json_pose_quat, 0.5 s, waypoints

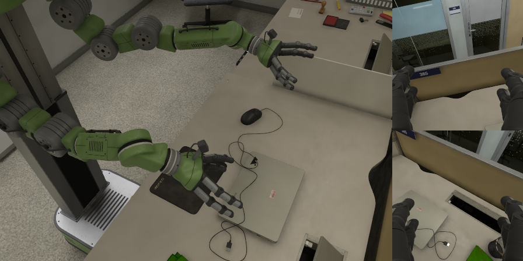R 843 -116 381, 76 36 -55, 52 -84 18, 126, tips 18 -74 147, 18 74 147, -18 74 147, -18 -74 147. L 873 365 424, 98 -7 -17, -10 -97 -20, 126, tips 18 74 147, 18 -74 147, -18 -74 147, -18 74 147. Camera 1016 -528 1075, -36 57 -74, 87 48 -5
{"right": {"position": [0.843, -0.116, 0.381], "rotation": [0.054, -0.833, -0.281, -0.474], "gripper": 0.126, "thumb": [0.018, -0.074, 0.147], "index": [0.018, 0.074, 0.147], "middle": [-0.018, 0.074, 0.147], "ring": [-0.018, -0.074, 0.147]}, "left": {"position": [0.873, 0.365, 0.424], "rotation": [0.046, -0.757, 0.105, -0.644], "gripper": 0.126, "thumb": [0.018, 0.074, 0.147], "index": [0.018, -0.074, 0.147], "middle": [-0.018, -0.074, 0.147], "ring": [-0.018, 0.074, 0.147]}}

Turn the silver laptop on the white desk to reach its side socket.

{"right": {"position": [0.843, -0.116, 0.382]}, "left": {"position": [0.860, 0.394, 0.378], "rotation": [0.030, -0.853, 0.099, -0.512]}}
